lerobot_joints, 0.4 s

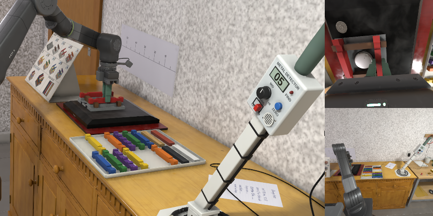R joints -31 52 56 0 72 29, 643 270 86, 0 0 -100, 2 -100 0, 15. Torso joints 444. Base. Camera -39 -1327 559, 49 83 -27, 87 -48 10
{"j1.pos": -30.7, "j2.pos": 52.0, "j3.pos": 55.7, "j4.pos": -0.2, "j5.pos": 72.0, "j6.pos": 29.4, "grip.pos": 14, "t1.pos": 443.5, "forward.pos": 0.0, "left.pos": 0.0, "turn_left.pos": 0.0}

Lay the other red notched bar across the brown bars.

{"j1.pos": -30.7, "j2.pos": 52.0, "j3.pos": 56.1, "j4.pos": -0.2, "j5.pos": 71.6, "j6.pos": 29.4, "grip.pos": 8, "t1.pos": 443.5, "forward.pos": 0.0, "left.pos": 0.1, "turn_left.pos": 0.0}
